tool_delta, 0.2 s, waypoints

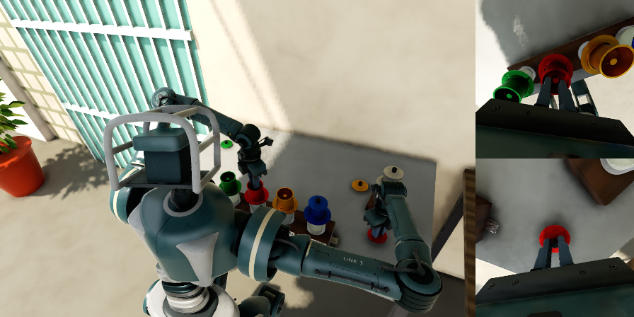R 361 915 571, 1 100 0, 95 -1 31, 14. L -39 771 712, 0 100 1, 49 0 -87, 15. Base. Camera 964, -9 67 74, 99 13 0

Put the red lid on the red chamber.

R512492454500500501495 L504480479499501499500 B500500500
